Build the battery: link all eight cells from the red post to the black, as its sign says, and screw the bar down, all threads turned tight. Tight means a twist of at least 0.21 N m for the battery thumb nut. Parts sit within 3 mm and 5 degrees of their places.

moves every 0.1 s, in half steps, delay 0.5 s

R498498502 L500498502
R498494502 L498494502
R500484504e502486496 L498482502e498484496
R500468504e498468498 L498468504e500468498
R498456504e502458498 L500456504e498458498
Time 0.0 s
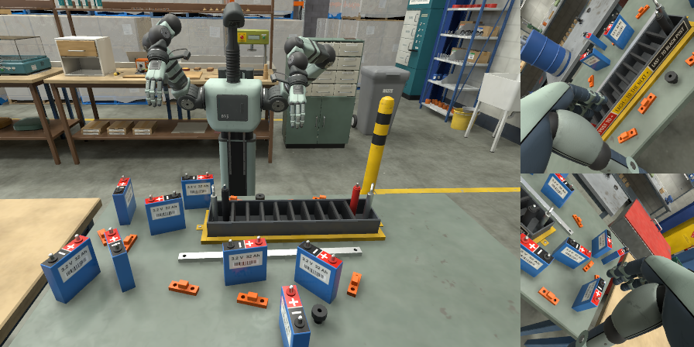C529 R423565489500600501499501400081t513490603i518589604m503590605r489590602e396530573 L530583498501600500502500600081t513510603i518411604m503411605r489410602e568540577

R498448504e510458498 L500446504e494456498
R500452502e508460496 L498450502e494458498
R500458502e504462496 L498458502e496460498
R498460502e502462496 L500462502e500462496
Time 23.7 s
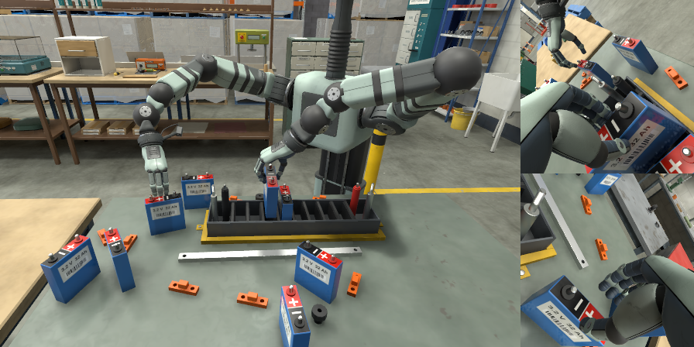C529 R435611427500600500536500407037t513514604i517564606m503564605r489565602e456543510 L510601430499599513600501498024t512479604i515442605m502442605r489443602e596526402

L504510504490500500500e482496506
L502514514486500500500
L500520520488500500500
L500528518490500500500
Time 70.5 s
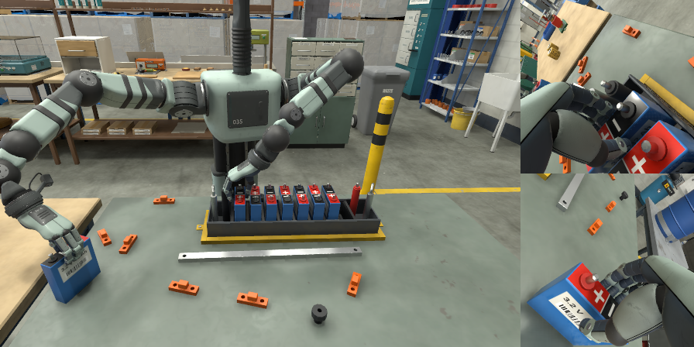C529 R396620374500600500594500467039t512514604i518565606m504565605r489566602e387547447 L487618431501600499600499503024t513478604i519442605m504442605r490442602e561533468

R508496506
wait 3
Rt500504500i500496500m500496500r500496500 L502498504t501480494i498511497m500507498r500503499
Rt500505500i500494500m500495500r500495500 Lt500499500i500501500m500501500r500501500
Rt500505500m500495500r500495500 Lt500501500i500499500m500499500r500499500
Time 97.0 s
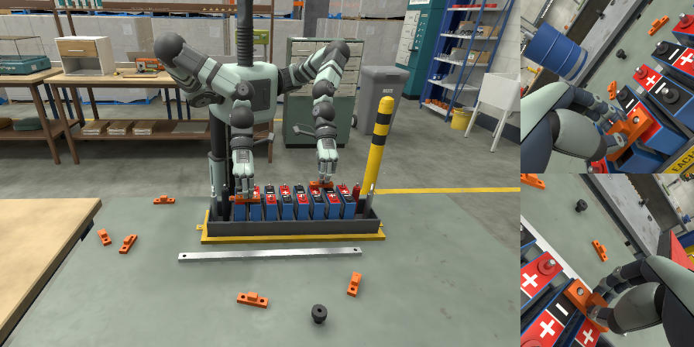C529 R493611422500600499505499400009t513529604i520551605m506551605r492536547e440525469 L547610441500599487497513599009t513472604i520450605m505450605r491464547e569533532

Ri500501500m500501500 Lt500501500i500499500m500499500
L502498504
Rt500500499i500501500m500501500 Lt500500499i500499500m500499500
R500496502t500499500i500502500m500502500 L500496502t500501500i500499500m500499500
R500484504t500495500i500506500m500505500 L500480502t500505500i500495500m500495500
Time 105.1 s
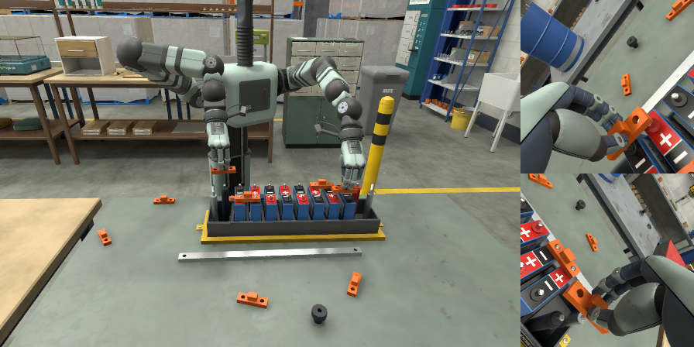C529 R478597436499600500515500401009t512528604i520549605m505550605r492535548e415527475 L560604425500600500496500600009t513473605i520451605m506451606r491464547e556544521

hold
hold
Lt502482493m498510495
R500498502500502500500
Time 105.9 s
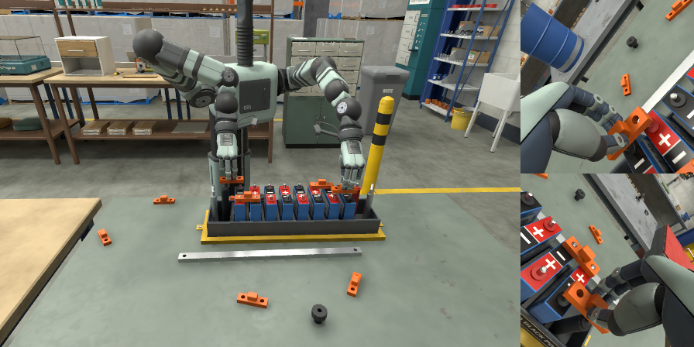C529 R482605437500600500506500400009t512528604i520549605m505550605r492535548e425524473 L559604425500600500496501600009t513473605i520451605m506451606r491464547e556544521

hold
R502504504496502502500 L498506502500504502500
R504510506492504504500e538488500 L496514502498508502500
R504512506e534486502 L500514504
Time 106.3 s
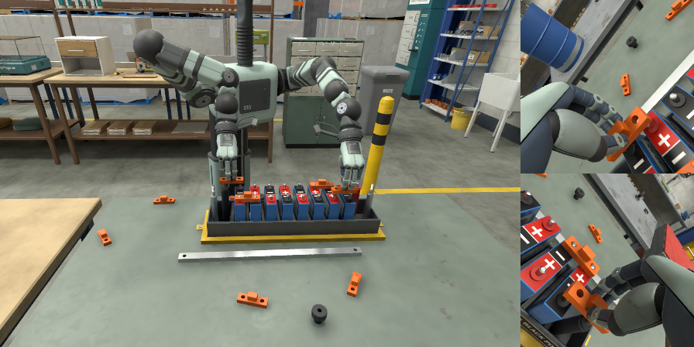C529 R482605437500600500505500400009t512528604i520549605m505550605r492535548e425524473 L559605425501600500497500600009t513473604i520451605m504452606r491464547e556544521

R502510504e518492502 L504510504
R500510504e512500498 L500512506500502500500
R498512504e510508492 L498514506
R500512502e508508492 L500512504
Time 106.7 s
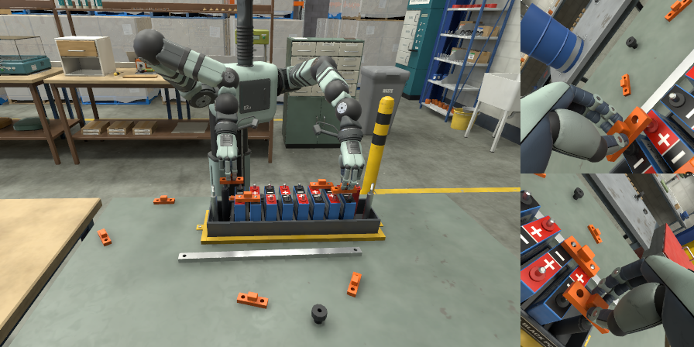C529 R482606437500600499504499400009t512528604i520549605m505550605r492535548e426524473 L559605425500600500498500600009t513473604i520451605m504452606r491464547e556544521

R500508502e508508494 L500508504
Re506506496
R500500504
L500500504
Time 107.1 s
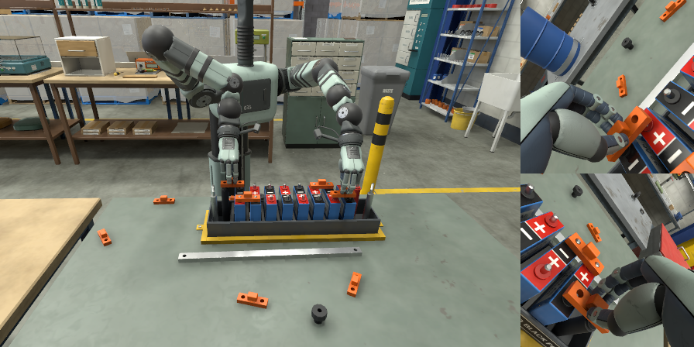C529 R482609437498600497503497400009t512528604i520549605m505550605r492535548e431521473 L559608425500600499501501600009t513473604i520451605m504452606r491464547e557546521

hold
Rt501512496i498493497m500493497r500501499 Lt501486496i499506498m500507497
Rt500504499i499498499m500498499r500500499 Lt500495499i500502499m500502499
R500500504500502500500t500499500i500501500m500501500r500499500 Lt500501500i500499500m500499500
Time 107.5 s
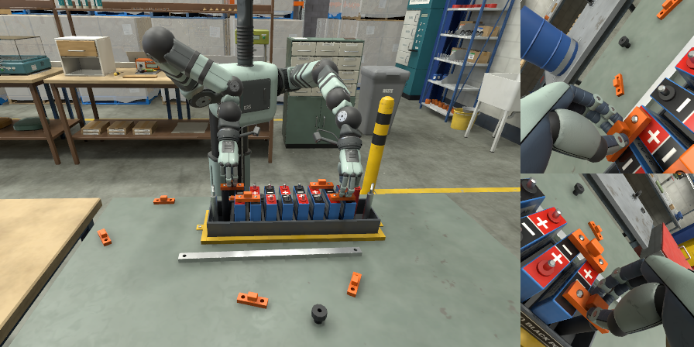C529 R482611437498600497503497400009t512528604i520549605m505549605r492535548e432522472 L559610425500600499501501600009t513473604i520451605m504452606r491464547e558547520

Rr500499501
Ri500501500m500501500r500500501 Li500499500m500499500
Rt500499500i500501500m500501500 L500500504t500501500i500499500m500499500
R502496502t500497500i500503500m500503500 L500496504t500503500i500497500m500497500
R502480502t500493500i500508500m500507500r500499502 L500484504t500507500i500493500m500492500r500501502
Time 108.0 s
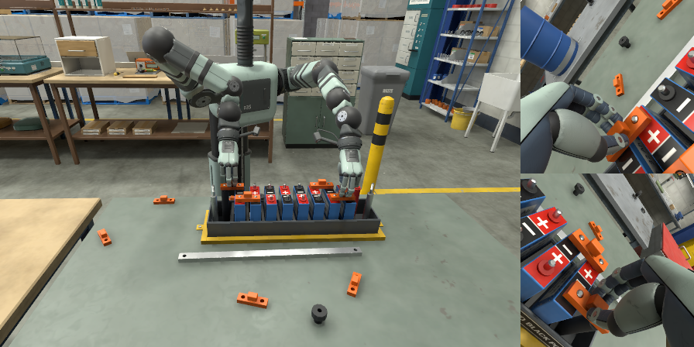C529 R482611437498600497503497400010t512527604i520549605m505549605r492536547e432522472 L559610425500600499501501600010t513473605i520451605m504452606r491464547e558547520

R500464504t501493500i500508500m500508500r500499504 L500472504t500507500i500492500m500491500r500502505
R500464504t501496500r500499505 L500468506t500504500m501494500r500502505
R500470504r500499505 L500470508t500501500m501497499r500501505
R500482504 L500482506t500499500r500500504
Rr500500502 L502494504
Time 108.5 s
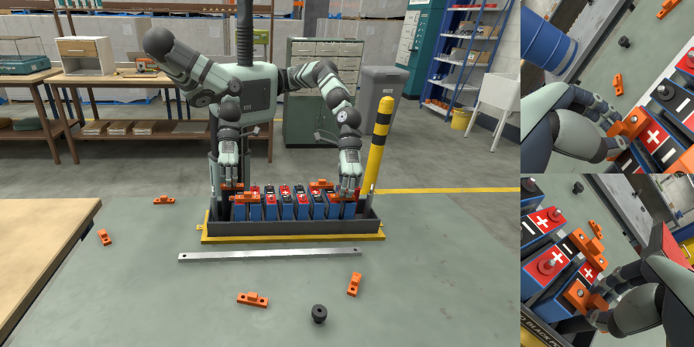C529 R482611437498600497502497400014t512525604i520551605m505552606r492535548e432522472 L559610425500600499501501600014t513476605i520448605m504449606r491464547e557547520

Rm501500500r500500501
hold
hold
B500502496
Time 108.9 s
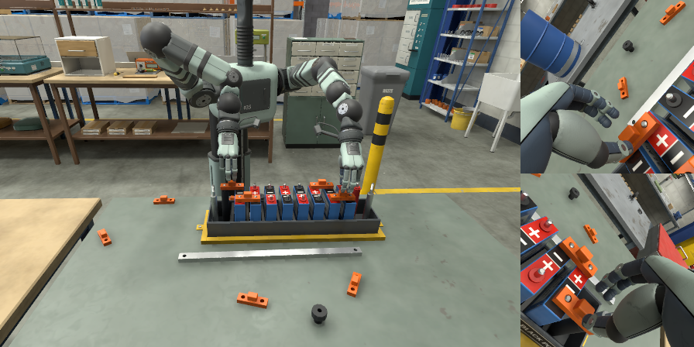C529 R482604437499600497503497400028t513519604i520559605m505560606r492534553e430519475 L559604425500600499501501600028t513482605i520441606m505441606r491466552e557544521

L500498506 B501506489
B503511481
B505515473
B505518466
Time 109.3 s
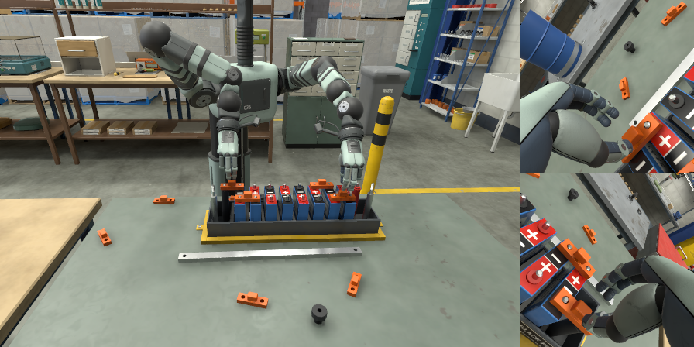C529 R482603437498600497502497400028t513519604i520559605m505560606r492534555e430519475 L559604425500600499501501600028t513481605i520441606m505440605r491466555e557544521

B506522459
B508525452
B509528446
B510531441
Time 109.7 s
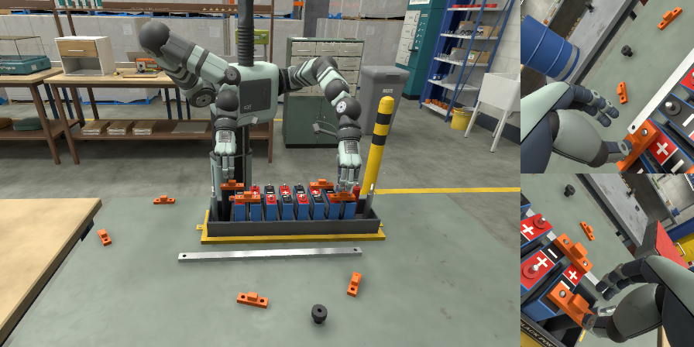C529 R480603438499600497499497400028t513519604i520559605m506560606r492534555e429519478 L556604423500600499504501600028t513481605i520441606m505440605r491466555e557544519

R502498502 B511535436
B512537431
B512538427
B513540424
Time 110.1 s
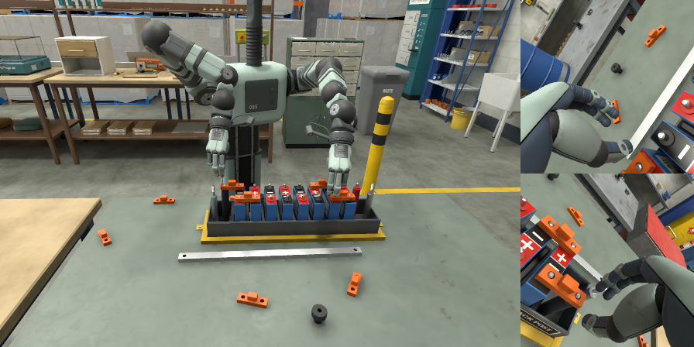C529 R473603442498600497487497401028t513519604i520559605m506560606r492534555e427519487 L546604417499600499516501599028t513481605i520441606m505440605r491466555e560544513

B514541421
B514542419
B514543419
B514543419
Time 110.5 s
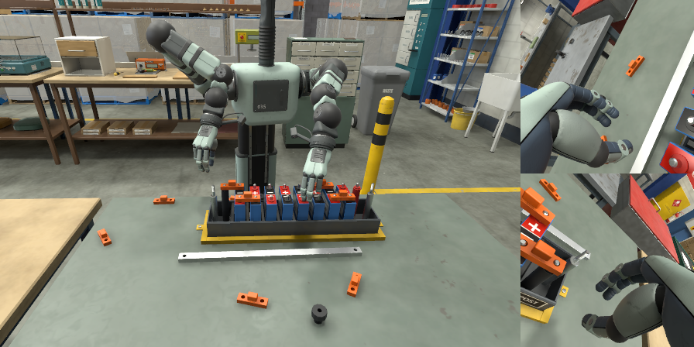C529 R462603449497600497468497405028t513519604i520559605m506560606r492534555e427519503 L530604411499600499535501594028t513481605i520440606m505440605r491466555e561544502

B514542420
B514542420
B514541423
B513539426
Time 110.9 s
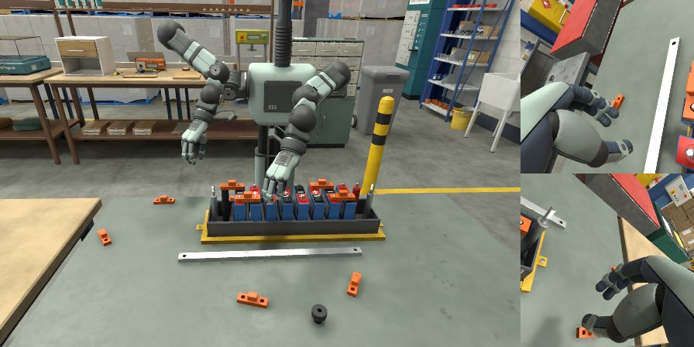C529 R451603461497600498446497416028t513519604i520559605m506560606r492534555e429519522 L508604408499600499557501582028t513481605i520440606m505440605r491466555e560544488

B512537430
B511535433
B510532438
B509529444
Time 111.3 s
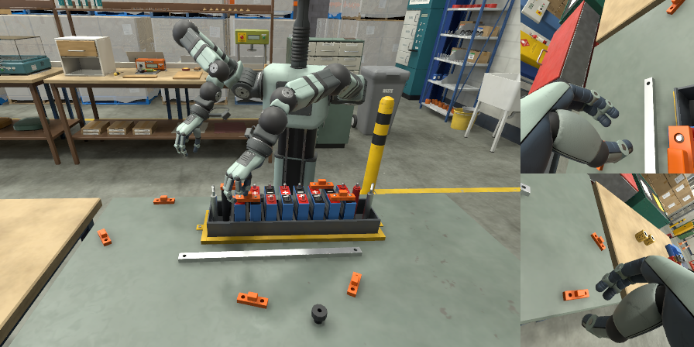C529 R443603477497600499425497434028t513519604i520559605m506560606r492534555e440519544 L482604410499600500578501563028t513481605i520440606m505440605r491466555e554544472

B508526450
B507524456
B506520463
B505516470
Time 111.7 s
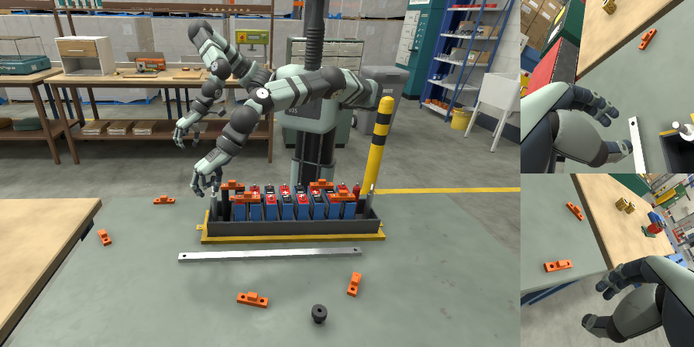C529 R440603489496600500414497450028t513519604i520559605m506560606r492534555e448519554 L466604416499600500588501547028t513481605i520440606m505440605r491466555e549544464

B503512478
B502508485
B501503493
hold
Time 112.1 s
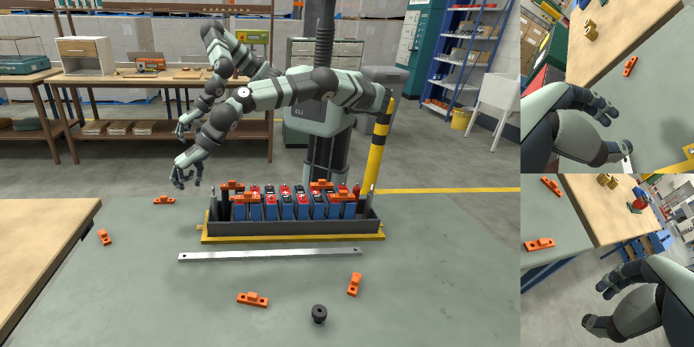C529 R440603501496600500406497466028t513519604i520559605m506560606r492534555e460519563 L452604424499600500595501531028t513481605i520440606m505440605r491466555e542544456

hold
hold
hold
R500498488500490500500
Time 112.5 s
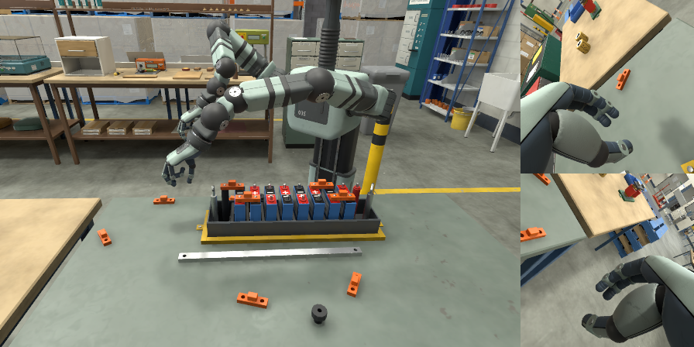C529 R440603505496600501404497472028t513519604i520559605m506560606r492534555e463519566 L448604427499600500597501525028t513481605i520440606m505440605r491466555e540544455

R494500476500478500500
R484506458500462498500
R477516442500446498500
R473532432500438498500
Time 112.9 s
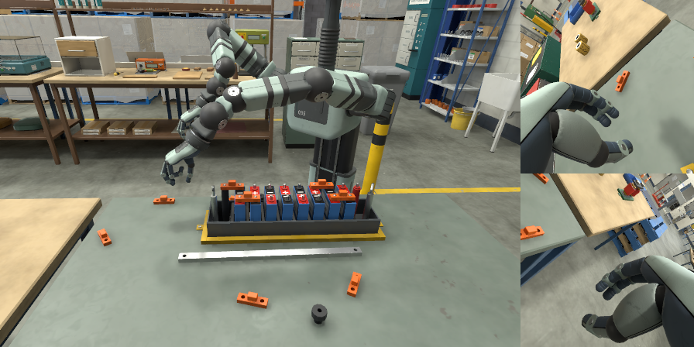C529 R439603505497600501404497472028t513519604i520559605m506560606r492534555e463519566 L447604428499600500597501525028t513481605i520440606m505440605r491466555e540544455

R471546426500434500500
R469556424500432500500
R471562424500432500500
R471564424498432500500
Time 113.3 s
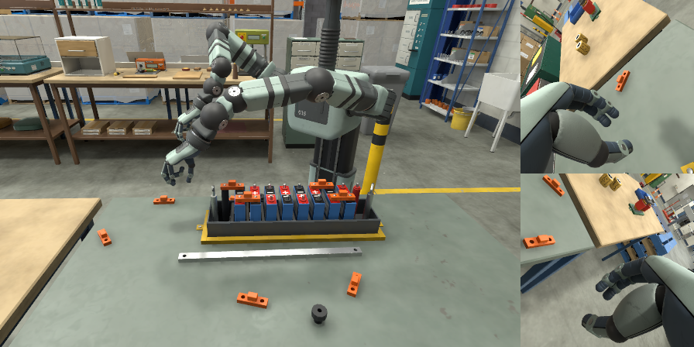C529 R438604499497600500410498456028t513519604i520559605m506560606r492534555e460522568 L448604428499600500597501525028t513481605i520440606m505440605r491466555e540544455

R471562424500432498500
R475554430500436498500
R479542438500444500500
R488526458500462500500
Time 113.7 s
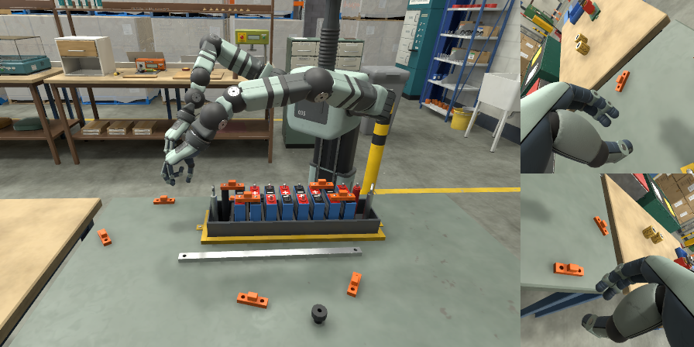C529 R431614484499600500442499419028t513519604i520559605m506560606r492534555e454532565 L448604428499600500597501525028t513481605i520440606m505440605r491466555e540544455

R496510478500480500500
R500500492498492500500
hold
hold
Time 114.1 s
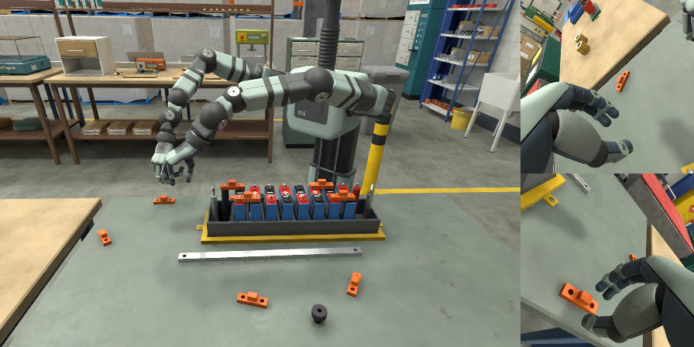C529 R424628467500600500488500401028t513519604i520559605m506560606r492534555e451544549 L447604428499600500597501525028t513481605i520440606m505440605r491466555e540544454

R504500500
hold
R504498500
hold
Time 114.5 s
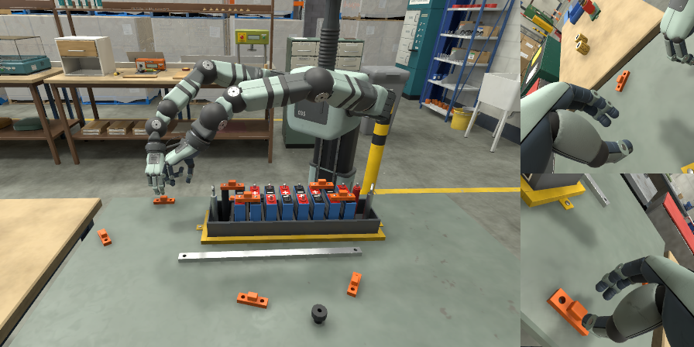C529 R421632461500600500508500400028t513519604i520559605m506560606r492534555e452551540 L448604427499600500597501525028t513481605i520440606m505440605r491466555e540544454

R506496502
hold
hold
hold
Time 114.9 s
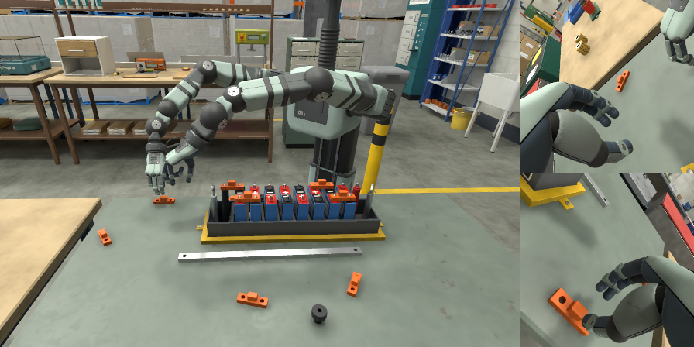C529 R421632461500600499508499400028t513519604i520559605m506560606r492534555e452551540 L448604428499600500597501525028t513481605i520440606m505440605r491466555e540544455

R502506502
R502516504
R502528504
R504536502
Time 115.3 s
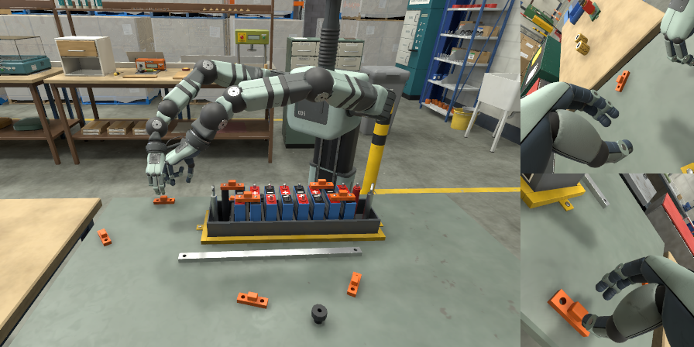C529 R422632461500600499508499400028t513519604i520559605m506560606r492534555e452551541 L448604428499600500597501525028t513481605i520440606m505440605r491466555e540544455

R504530500
R504516500
R504506502
R504500502
